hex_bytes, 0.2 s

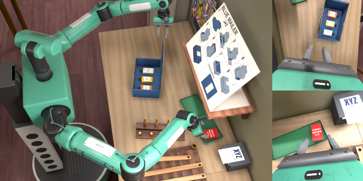R 344 1425 726, 59 80 10, 16 0 -99, 69. L 142 1276 1277, -1 95 -30, -100 1 7, 35. Base. Camera 2373, -1 82 57, 100 1 0

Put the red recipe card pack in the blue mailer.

8087FB80780680E8015F88008057FD800800800AF7800800800
